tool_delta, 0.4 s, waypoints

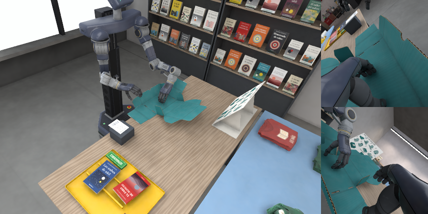R -110 959 1189, 54 82 -20, 82 -56 -7, 73, tips 15 3 124, 21 91 125, 4 91 125, -12 91 122, -27 93 108. L 99 1071 1324, 0 100 -1, 60 0 80, 69, tips 15 -4 125, 21 -88 126, 4 -90 125, -12 -92 122, -28 -93 108. Base. Camera 1088, 5 66 75, 100 -7 0

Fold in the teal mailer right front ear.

R535440537497500497499t500500500m500500500r500500500l500500500 L502502510499501500502t500500500i500498500m500500501r500500500l500499500 B500500500
